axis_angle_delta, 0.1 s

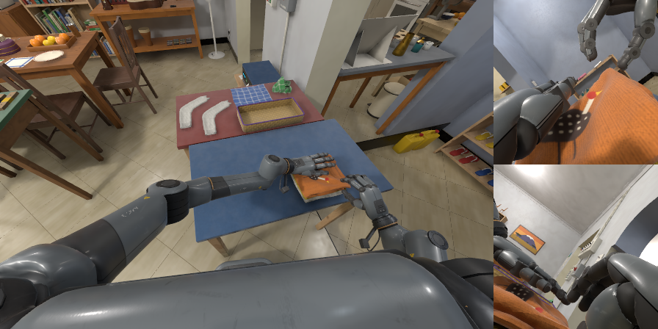R 366 -401 103, 80 17 -57, 57 9 82, 33, tips 16 22 124, 26 72 124, 6 72 125, -15 72 121. L 463 -315 44, 9 -49 -87, -15 85 -50, 28, tips 58 -103 74, 33 -143 96, 6 -153 102, -22 -145 97. Camera 122 -8 649, 57 -6 -82, -10 -99 0

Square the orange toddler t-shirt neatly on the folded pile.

right position: -0.8 0.0 0.2; rotation: -0.06 -0.16 0.99 0.1; gripper: 3.4; thumb: 0.0 0.0 0.0; index: 0.0 0.0 0.0; middle: 0.0 0.0 0.0; ring: 0.0 0.0 0.0
left position: 0.0 0.0 0.0; rotation: 0.67 0.39 -0.63 0.1; gripper: 2.8; thumb: 0.0 0.0 0.0; index: -0.1 0.0 0.0; middle: 0.0 0.0 0.0; ring: 0.0 0.1 0.1
